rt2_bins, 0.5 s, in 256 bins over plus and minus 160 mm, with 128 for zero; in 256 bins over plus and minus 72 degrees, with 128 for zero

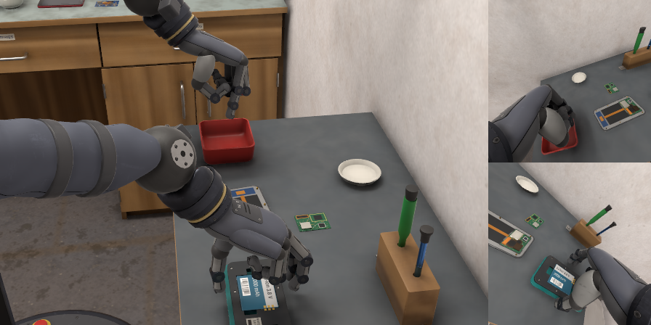R 481 -279 916, 1 -5 -100, 98 19 0, 78, tips 15 0 124, 24 93 125, 7 93 125, -10 40 66, -21 39 59. L 420 20 992, 11 -32 -94, -95 -32 0, 0, tips 21 -44 80, 17 -48 125, 6 -44 74, -10 -40 66, -22 -39 59. Base. Camera 509 -868 1489, -6 83 -56, 100 7 -1

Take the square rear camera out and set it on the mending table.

0 131 179 147 131 129 136 48 128 128 128 128 128 128 128 128 128 128 128 128 128 128 128 128 128 128 128 128 128 255 128 128 128 128 128 128 128 128 128 128 128 128 128 128 128 128 128 128
